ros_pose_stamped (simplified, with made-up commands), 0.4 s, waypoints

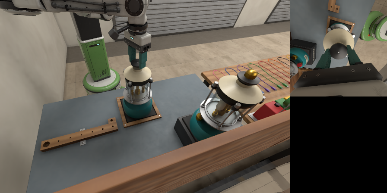R 699 -10 318, 0 0 -100, -98 -17 0, 51. Base. Camera 1107 -257 637, -54 39 -75, 55 83 4
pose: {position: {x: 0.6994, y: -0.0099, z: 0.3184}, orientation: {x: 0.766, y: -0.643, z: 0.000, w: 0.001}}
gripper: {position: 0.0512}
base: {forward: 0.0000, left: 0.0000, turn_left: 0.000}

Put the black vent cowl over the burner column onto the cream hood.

pose: {position: {x: 0.6992, y: -0.0100, z: 0.3058}, orientation: {x: 0.766, y: -0.643, z: 0.000, w: 0.001}}
gripper: {position: 0.0464}
base: {forward: 0.0000, left: -0.0001, turn_left: 0.000}
